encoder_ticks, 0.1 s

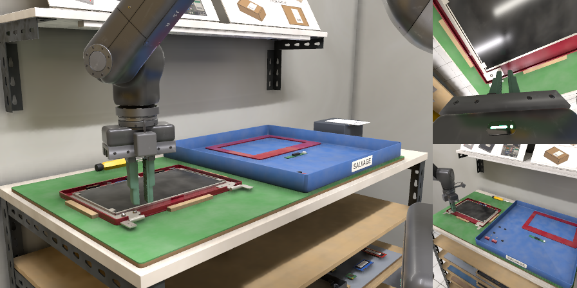R joints -5 50 86 0 45 43, 578 -20 842, -1 0 -100, -62 -78 1, 13. Torso joints 462. Base. Camera 179 532 1064, 42 -89 -20, -91 -42 0
1991,2615,3022,2045,2558,2543,13,462,0,0,2048

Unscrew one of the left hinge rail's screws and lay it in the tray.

1977,2622,3013,2048,2556,2561,13,462,0,0,2048
